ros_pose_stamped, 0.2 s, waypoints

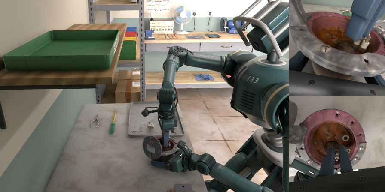R 437 25 93, 0 0 -100, 6 -100 0, 12. L 450 35 24, 70 -65 -29, -68 -74 2, 99. Base. Camera 568 956 703, -4 -92 -39, -100 5 -1
right_pose: {position: {x: 0.4366, y: 0.0254, z: 0.0934}, orientation: {x: -1.000, y: -0.029, z: -0.001, w: 0.001}}
right_gripper: {position: 0.0124}
left_pose: {position: {x: 0.4495, y: 0.0349, z: 0.0237}, orientation: {x: 0.751, y: -0.287, z: 0.552, w: 0.222}}
left_gripper: {position: 0.0987}
base: {forward: 0.0000, left: 0.0000, turn_left: 0.000}

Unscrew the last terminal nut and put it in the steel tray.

right_pose: {position: {x: 0.4358, y: 0.0246, z: 0.0940}, orientation: {x: -0.987, y: 0.163, z: -0.002, w: 0.001}}
right_gripper: {position: 0.0224}
left_pose: {position: {x: 0.4494, y: 0.0351, z: 0.0244}, orientation: {x: 0.750, y: -0.287, z: 0.552, w: 0.222}}
left_gripper: {position: 0.0889}
